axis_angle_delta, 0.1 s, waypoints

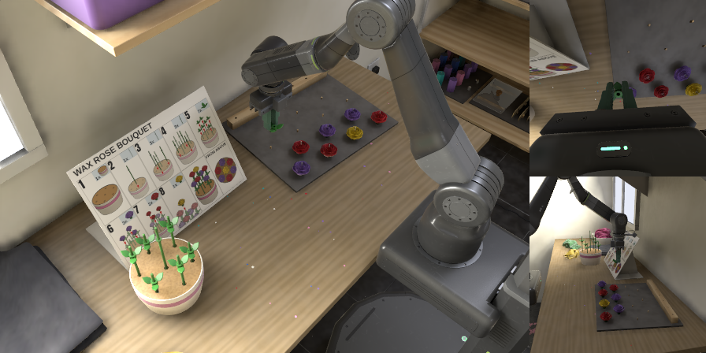R 602 45 985, 0 0 -100, -9 -100 0, 15. Base. Camera -121 824 1988, 45 -47 -76, -72 -69 0

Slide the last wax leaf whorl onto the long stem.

position: -0.5 3.0 0.8; rotation: 0.16 0.13 -0.98 1.3; gripper: 1.3
base: 0.1 0.0 0.0
